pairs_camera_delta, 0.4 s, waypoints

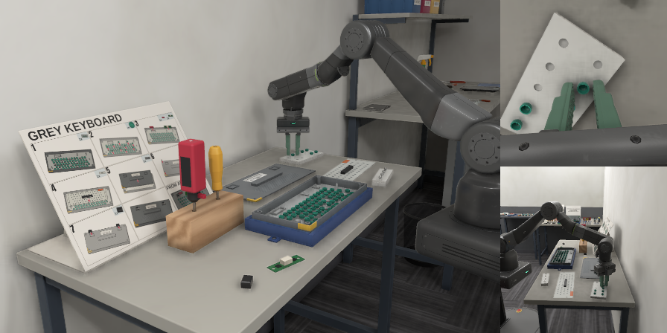R 150 -52 1648, 2 96 28, -100 0 8, 20. Base. Camera 448, -2 -96 -28

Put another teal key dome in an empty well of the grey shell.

position x=+0 y=+0 z=-1 rotation rx=+0.1 ry=+0.0 rz=+0.0 grip=-10 | base forward=+0 left=+0 turn_left=+0.0
